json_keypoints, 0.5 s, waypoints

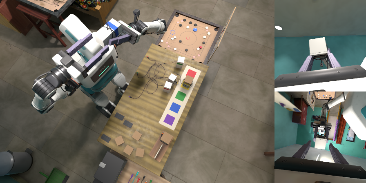R 302 -24 801, 0 99 -12, -100 0 -1, 80. L 300 20 781, 0 -80 60, -100 0 0, 51. Base. Camera 719 -214 1416, -26 20 -95, 77 64 -7
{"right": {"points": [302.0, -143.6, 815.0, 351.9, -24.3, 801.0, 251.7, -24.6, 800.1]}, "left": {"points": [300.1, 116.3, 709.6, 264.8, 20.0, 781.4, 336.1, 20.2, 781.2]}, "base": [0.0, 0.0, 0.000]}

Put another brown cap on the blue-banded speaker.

{"right": {"points": [334.2, -173.1, 745.1, 375.4, -52.6, 719.1, 277.7, -64.9, 700.2]}, "left": {"points": [312.8, 142.8, 677.0, 284.2, 30.6, 720.8, 345.4, 32.6, 723.2]}, "base": [-0.1, 0.0, 0.000]}
